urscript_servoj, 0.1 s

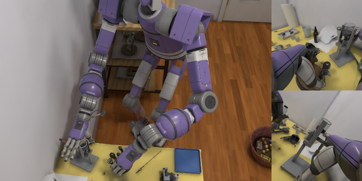R joints 55 10 -33 83 -2 -34 27, 649 -22 724, 46 16 -87, 84 24 49, 96, tips 47 -31 111, 27 148 91, 4 153 102, -18 145 97. L joints 63 35 -33 87 53 -57 32, 596 154 740, -8 -47 -88, -100 2 8, 61, tips 16 -9 124, 20 -84 124, 5 -86 125, -13 -97 122. Torso joints 347. Base. Camera 1001 507 1827, -54 -35 -76, -54 84 0
servoj([0.9646, 0.1809, -0.5800, 1.4405, -0.0344, -0.5855, 0.4678]) # right
rq_move(0) # right
set_thumb([0.047, -0.031, 0.111]) # right
set_index([0.027, 0.148, 0.091]) # right
set_middle([0.004, 0.153, 0.102]) # right
set_ring([-0.018, 0.145, 0.097]) # right
servoj([1.1059, 0.6194, -0.5803, 1.5125, 0.9335, -0.9925, 0.5590]) # left
rq_move(93) # left
set_thumb([0.016, -0.009, 0.124]) # left
set_index([0.020, -0.084, 0.124]) # left
set_middle([0.005, -0.086, 0.125]) # left
set_ring([-0.013, -0.097, 0.122]) # left
set_torso([0.347])
set_base([0.000, 0.000, 0.0000])

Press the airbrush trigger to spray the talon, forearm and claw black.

servoj([0.9650, 0.1805, -0.5859, 1.3950, -0.0315, -0.5781, 0.4634]) # right
set_index([0.027, 0.143, 0.097]) # right
set_ring([-0.018, 0.144, 0.098]) # right
servoj([1.1138, 0.6169, -0.5822, 1.5093, 0.9299, -0.9998, 0.5619]) # left
rq_move(132) # left
set_thumb([0.019, -0.046, 0.117]) # left
set_index([0.020, -0.064, 0.123]) # left
set_middle([0.004, -0.074, 0.123]) # left
set_ring([-0.012, -0.089, 0.122]) # left
set_base([0.000, 0.000, 0.0002])
